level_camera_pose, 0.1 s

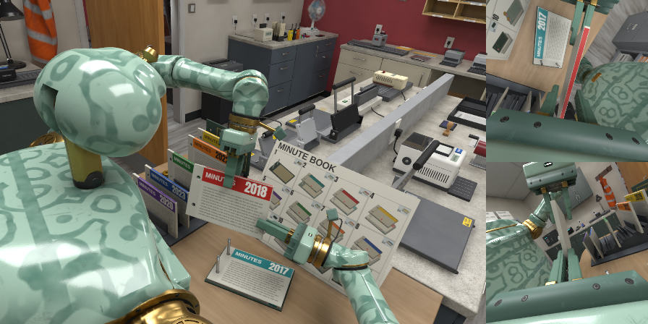R 88 507 588, -90 -14 42, 36 34 87, 6. L 10 436 647, -13 94 -31, -35 -34 -87, 32. Base. Camera 715, 4 51 86, 100 -8 0
R522627397410486542536534587006 L502609412487594469465466413032 B500500500

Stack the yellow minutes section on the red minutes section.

R523627396410486542535534587000 L502608412
